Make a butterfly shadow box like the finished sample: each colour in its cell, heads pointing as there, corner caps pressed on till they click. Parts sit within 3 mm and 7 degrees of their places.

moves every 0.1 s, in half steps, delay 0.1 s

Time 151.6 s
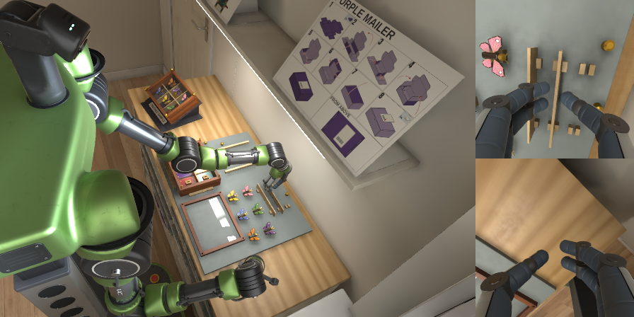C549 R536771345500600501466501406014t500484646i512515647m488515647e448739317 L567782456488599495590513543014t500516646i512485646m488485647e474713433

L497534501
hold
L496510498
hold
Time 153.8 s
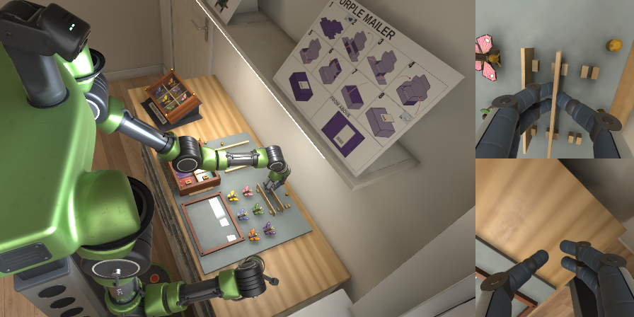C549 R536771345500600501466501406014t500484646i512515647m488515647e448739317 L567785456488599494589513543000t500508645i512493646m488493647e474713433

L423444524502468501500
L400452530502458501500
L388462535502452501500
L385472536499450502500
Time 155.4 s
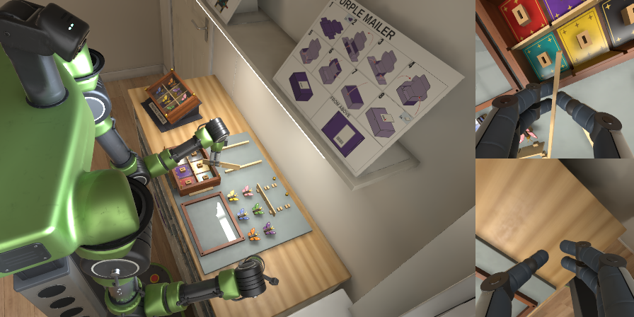C549 R536771345500600501466501406014t500484646i512515647m488515647e448739317 L500770477498599487509513599000t500508645i512493646m488493647e427737427

L386502535500450504500
L387504533500450504500
L389506534499452502500
L400510530499456502500
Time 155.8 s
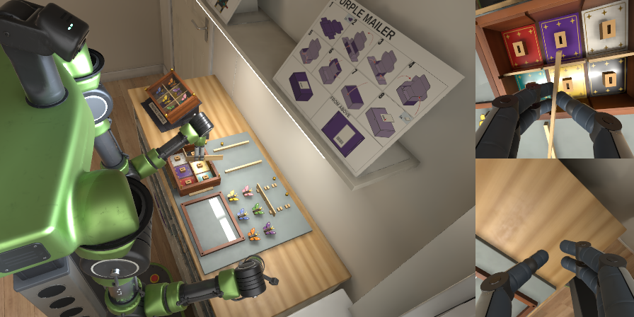C549 R536771345500600501466501406014t500484646i512515647m488515647e448739317 L481770483501599486481514597000t500508645i512493646m488493647e419739424

L416512525499464502500
L443510516501474503500
L469506509
hold
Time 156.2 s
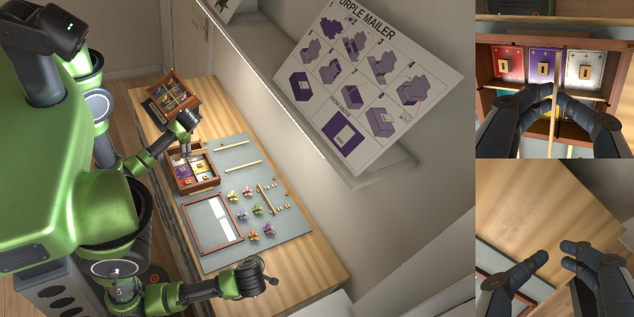C549 R536771345500600501466501406014t500484646i512515647m488515647e448739317 L467772488503599486459514590000t500508645i512493646m488493647e413739421

hold
hold
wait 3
L499500497
hold
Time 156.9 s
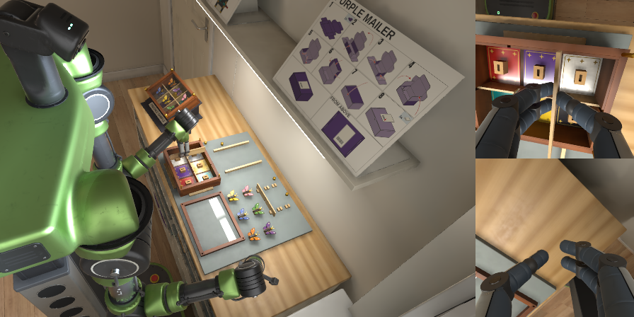C549 R536771345500600501466501406014t500484646i512515647m488515647e448739317 L465773488503599487457513589000t500508645i512493646m488493647e413739421

hold
hold
L499500497501502498500
L499504497
L499506497
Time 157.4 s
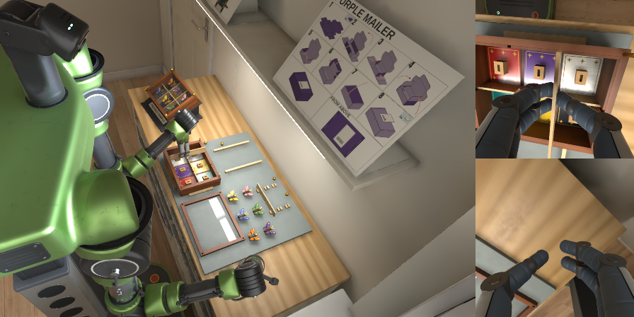C549 R536771345500600501466501406014t500484646i512515647m488515647e448739317 L465773488503599487457513590000t500508645i512493646m488493647e413739421

L499508497
L500508500
L500508500
L502506501
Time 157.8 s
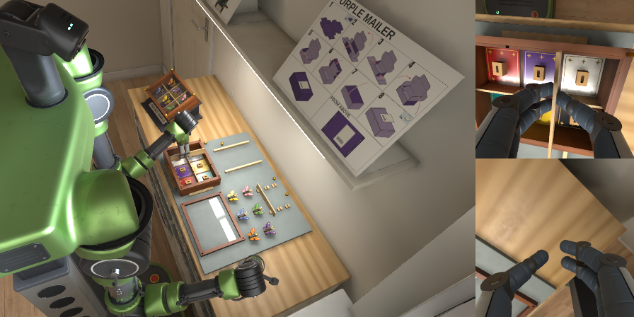C549 R536771345500600501466501406014t500484646i512515647m488515647e448739317 L466775488503599487458513590000t500508645i512493646m488493647e412739420

L502504501
L500504500501502498500
L498506499
L498508499502500496500
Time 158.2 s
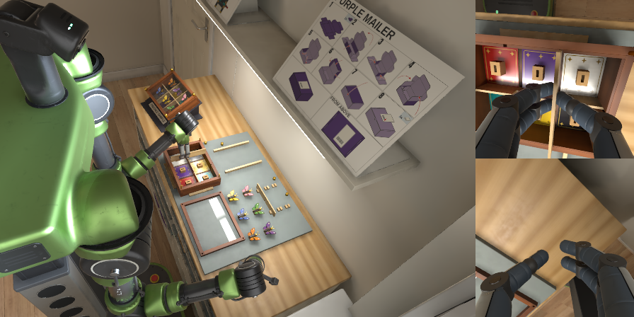C549 R536771345500600501466501406014t500484646i512515647m488515647e448739317 L466776488504599487458513590000t500508645i512493646m488493647e412739420

L496508498502500496500
L496508498
L496508498
hold
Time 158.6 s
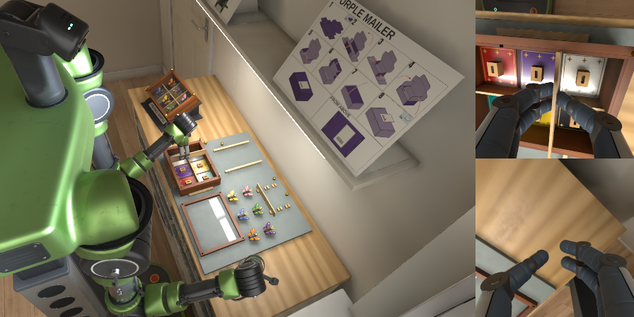C549 R536771345500600501466501406014t500484646i512515647m488515647e448739317 L466777488505599488459513590000t500508645i512493646m488493647e411739419

hold
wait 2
L498506499
L500512500
L500522500
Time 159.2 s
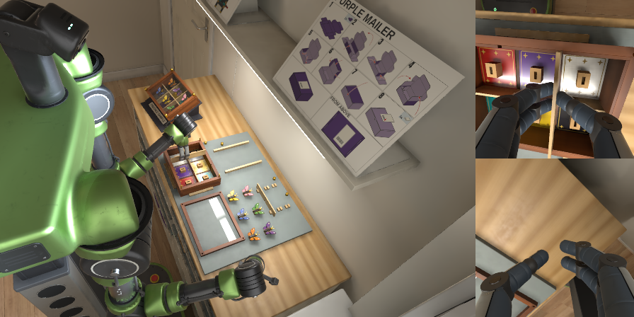C549 R536771345500600501466501406014t500484646i512515647m488515647e448739317 L466778488505599488459513590000t500508645i512493646m488493647e411739419

L501526498t500480489
L499532497
L499534497
L498530499
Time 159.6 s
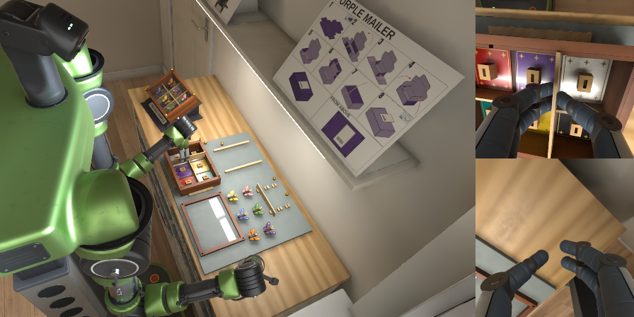C549 R536771345500600501466501406014t500484646i512515647m488515647e448739317 L466782488505599488459513590000t500508645i512493646m488494646e410739418

L498522499
L498514499
hold
hold
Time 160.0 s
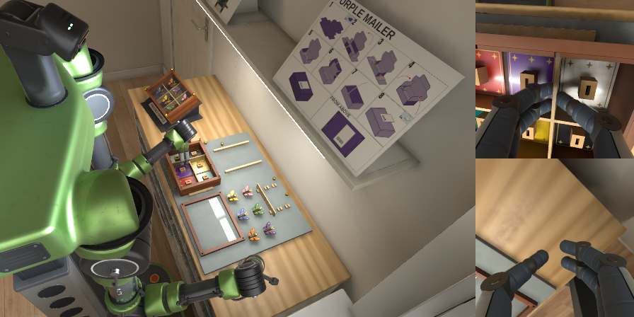C549 R536771345500600501466501406014t500484646i512515647m488515647e448739317 L466787488505599488459513590000t500508645i512493646m488493646e410739418

hold
Lt500490495i500508496m500510495
Lt500500501i500501500m500501500
Lt500501500i500499500m500499500
Lt500502500i500497500m500497500
Lt500503499i500496499m500496499
Li500497500m500497500
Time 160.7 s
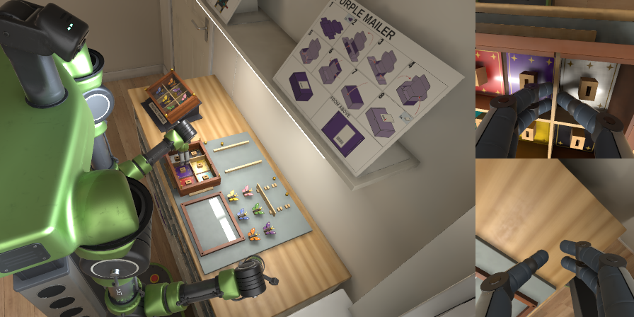C549 R536771345500600501466501406014t500484646i512515647m488515647e448739317 L466787488505599488459513590003t500511645i512490646m488491647e410739418

Lt500502500m500498500
Li500498500m500497500
Lm500498500
Lt500501500i500499500
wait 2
L500484500t500502500i500498500m500498500
L501470498t500502501
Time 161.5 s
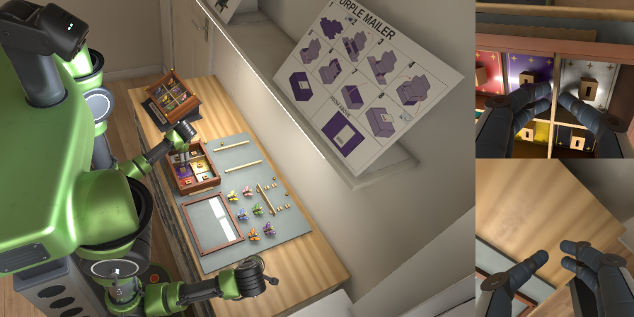C549 R536771345500600501466501406014t500484646i512515647m488515647e448739317 L466787488505599488459513590010t500514645i512487646m488487646e410739418

L509450496501504498500
L523436489501512498500
L556430477500528500500
L590432465500544500500
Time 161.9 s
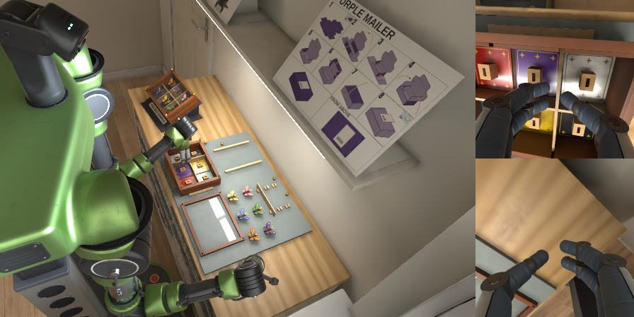C549 R536771345500600501466501406014t500484646i512515647m488515647e448739317 L467780487506599488461513591014t500516646i512485646m488485646e411739418

L621446451500560500500
L638460444500568500500
L647474440500572500500
L650484439498572499500
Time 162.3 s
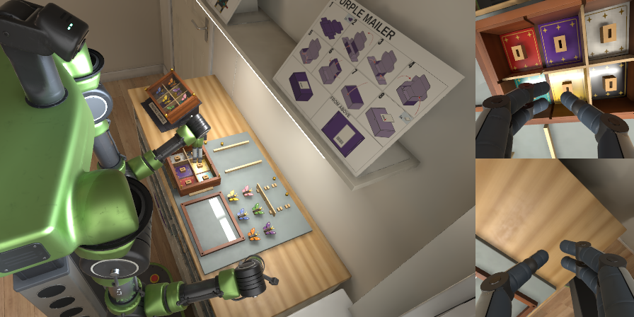C549 R536771346500600500466501406014t500484646i512515647m488515647e448739317 L485771480501599488489513599014t500516646i512485646m488485646e418739423

L651494440499572497500
L652500438499574497500
L651506440499574497500
L651510440499574497500
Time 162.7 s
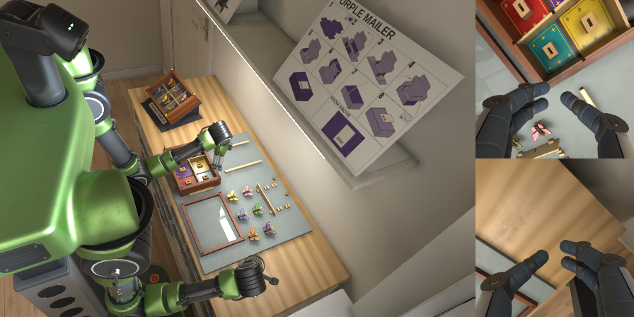C549 R536771345500600501466501406014t500484646i512515647m488515647e448739317 L510769470496599488531513594014t500516646i512485646m488485646e432736427

L651516440499572497500
L650522439499572497500
L646528441499570497500
L638532444499566497500
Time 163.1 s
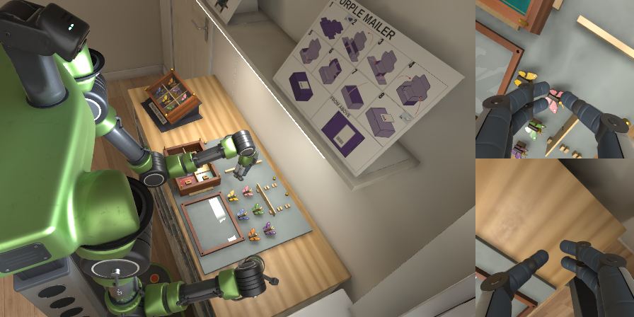C549 R536771345500600501466501406014t500484646i512515647m488515647e448739317 L536772460491599490567513573014t500516646i512485646m488485646e448731429

L612534456499554497500
L579534468499540497500
L542524483
hold
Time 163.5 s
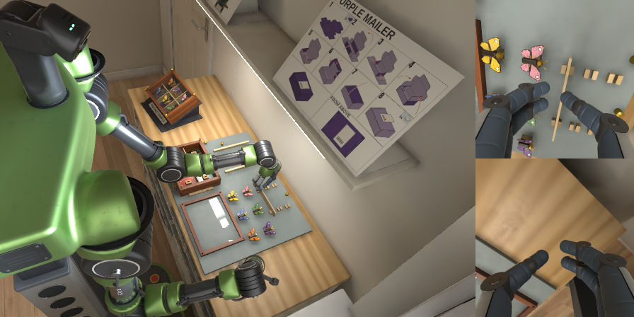C549 R536771345500600501466501406014t500484646i512515647m488515647e448739317 L556777452488599494588514546014t500516646i512485646m488485646e463723429

hold
L497500501
hold
hold
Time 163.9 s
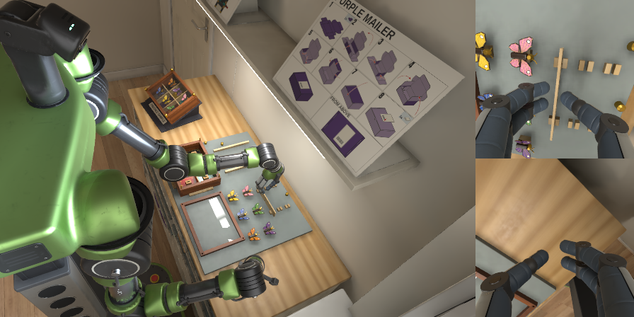C549 R536771345500600501466501406014t500484646i512515647m488515647e448739317 L559779451488599494589513543014t500516646i512485646m488485646e464721429

hold
hold
L499498502
hold
hold
L497500501
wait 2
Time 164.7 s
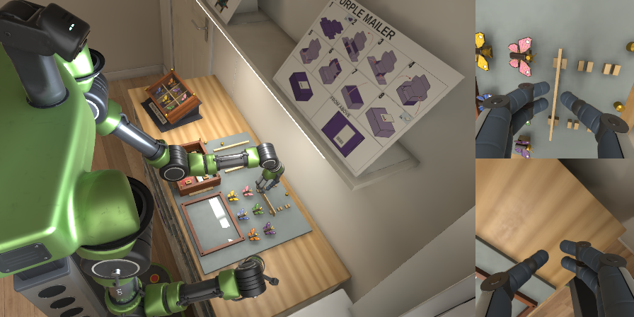C549 R536771345500600501466501406014t500484646i512515647m488515647e448739317 L559779451489599494589513543014t500516646i512485646m488485646e465721430

L496514500500502500500
L496528500
L496536500502502501500
L496534498
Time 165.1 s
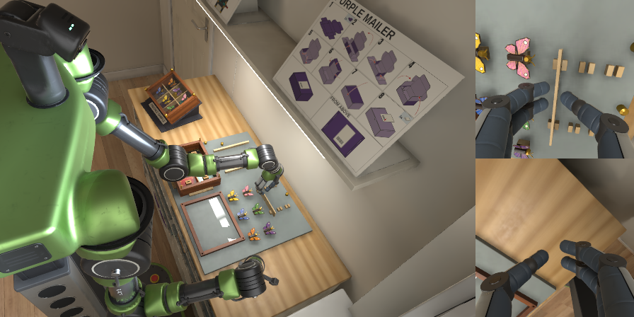C549 R536771345500600501466501406014t500484646i512515647m488515647e448739317 L558782451488599494590513542014t500516646i512485646m488485646e464721430

L498532499
L498528499
L498518499
hold
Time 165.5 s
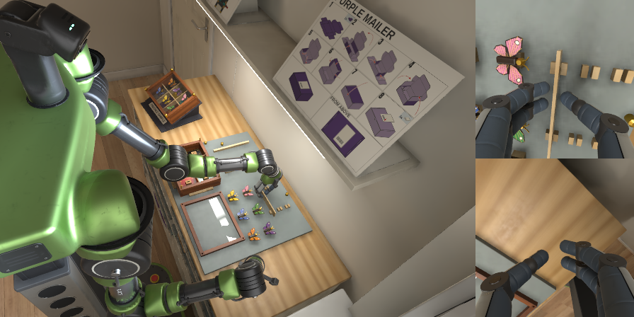C549 R536771345500600501466501406014t500484646i512515647m488515647e448739317 L558787451488599495590513542014t500516646i512485646m488485646e465721429

hold
hold
Lt500495500i500503500m500504500
Lt500494500i500504500m500505500
Lt500494500i500504500
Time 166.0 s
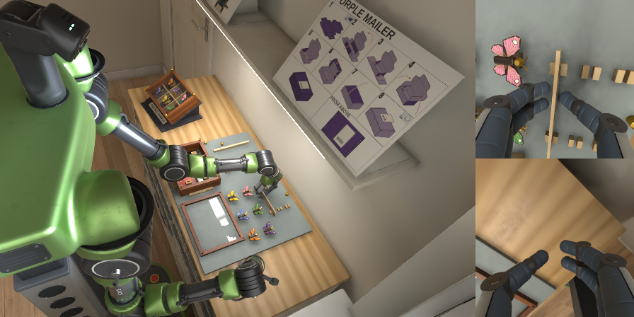C549 R536771345500600501466501406014t500484646i512515647m488515647e448739317 L558788451488599495590513542010t500514646i512486646m488487647e465721429

Lt500494500i500504500m500505500
Lt500495500i500504500m500505500
Lt500499499i500505500m500501500
Lt500494497i500503499m500504498
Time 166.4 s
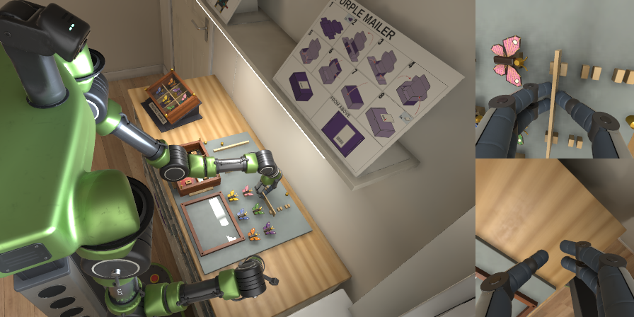C549 R536771345500600501466501406014t500484646i512515647m488515647e448739317 L558788451488599495590513542001t500509647i512490647m488491647e465721429

L497500501t500485493i500509496m500510495
Lt500478488i500514492m500516492
Lt500477486i500516491m500518491
L496496500t500478487i500517492
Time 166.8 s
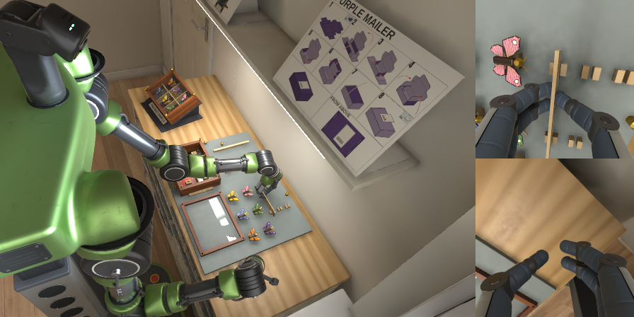C549 R536771345500600501466501406014t500484646i512515647m488515647e448739317 L558788451488599495590513542000t500507645i512491646m488491646e465721429

L496482500
L496466500t500479488
L490448502500496500500i500517492
L479434503500490500500
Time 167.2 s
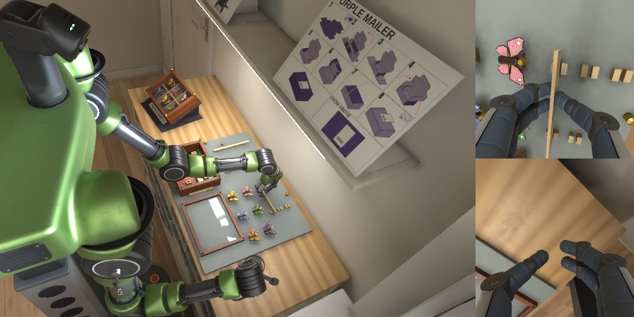C549 R536771345500600501466501406014t500484646i512515647m488515647e448739317 L558785451488599495590513542000t500506645i512491646m488491646e464722429

L452424511500474500500
L419420518500458500500
L390426527500442500500
L370438531502434501500
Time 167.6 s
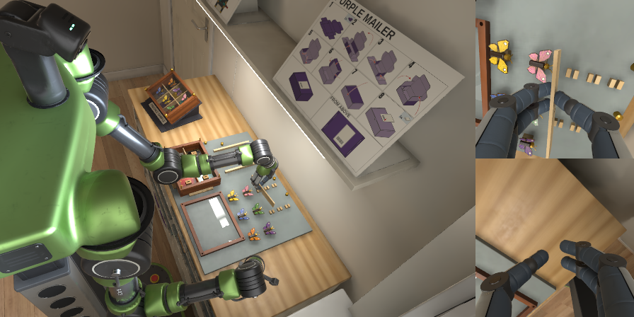C549 R536771345500600501466501406014t500484646i512515647m488515647e448739317 L550773453490599493582512556000t500506645i512491646m488491646e459725429

L360452533501428503500
L353464534501424503500
L352474535500422504500
L351482534500422504500
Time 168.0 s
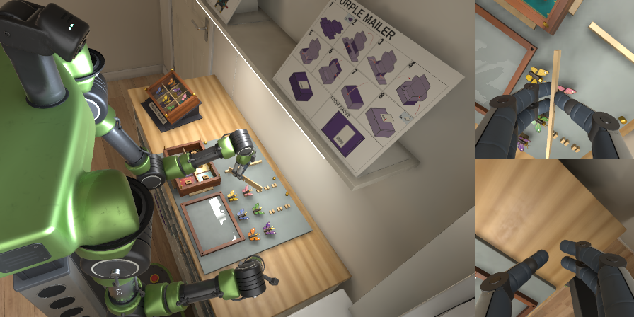C549 R536771345500600501466501406014t500484646i512515647m488515647e448739317 L527765459493599490553512584000t500506645i512491646m488491646e444733427

L351490534500422504500
L351496534501420503500
L351506534501420503500
L351514534500422504500
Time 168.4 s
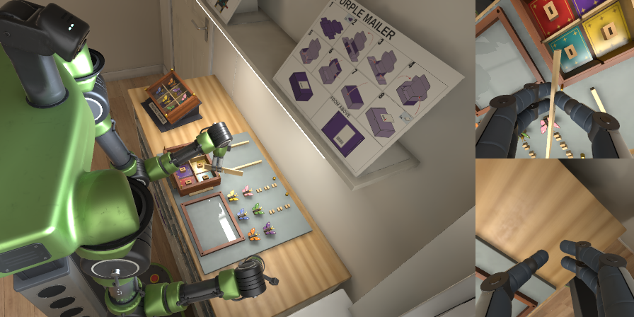C549 R536771345500600501466501406014t500484646i512515647m488515647e448739317 L502763464498599487510513599000t500506645i512491646m488491646e429737425

L356526533498426504500
L368536530498432504500
L399544523499448502500
L434546516501466503500
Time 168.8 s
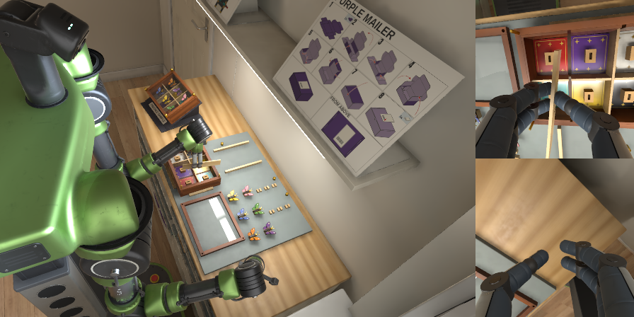C549 R536771345500600501466501406014t500484646i512515647m488515647e448739317 L479767470502599486469514594000t500506645i512491646m488491646e415739421

L465534507501482503500
hold
Lt500480489i500518491m500519491
hold
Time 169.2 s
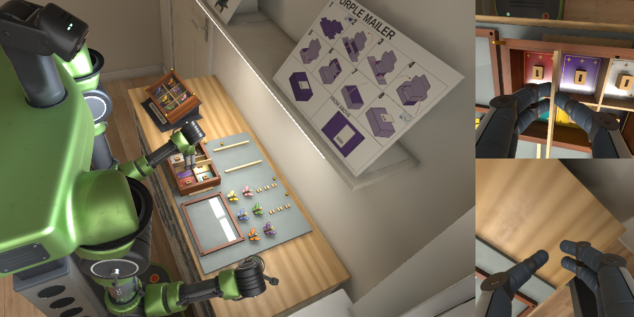C549 R536771345500600501466501406014t500484646i512515647m488515647e448739317 L473773471503599487458513590000t500506645i512491646m488491646e410739418

hold
L500500500498500499500
L501500498496500496500
L500502500
L498504499
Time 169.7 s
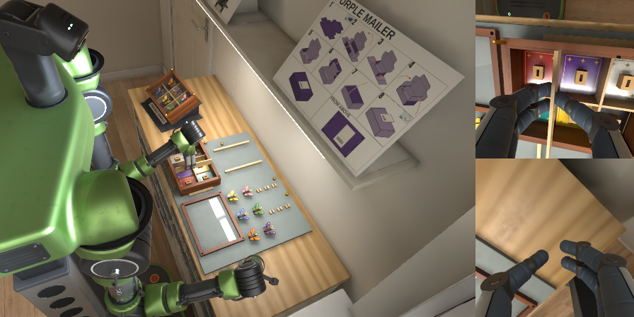C549 R536771345500600501466501406014t500484646i512515647m488515647e448739317 L474773471504599485458515590000t500506645i512491646m488492646e410739418

L498506499
L498508499
L500508500
L500508500
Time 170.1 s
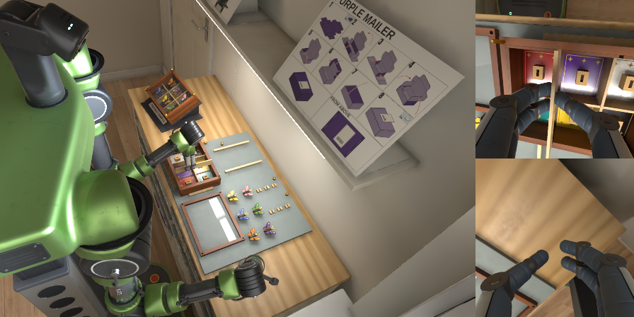C549 R536771345500600501466501406014t500484646i512515647m488515647e448739317 L474774471505599485458516590000t500506645i512491646m488492646e409739418

L502508501
hold
L500504500
L498504499501500498500
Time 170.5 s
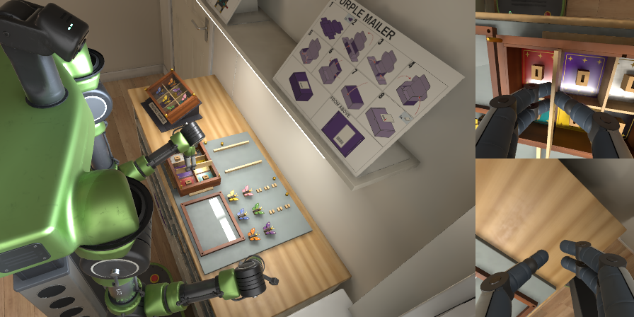C549 R536771345500600501466501406014t500484646i512515647m488515647e448739317 L474776471504599485458516589000t500506645i512491646m488492646e410739418

L498508499502500496500
L498508499
L496508498502500496500
L498508499
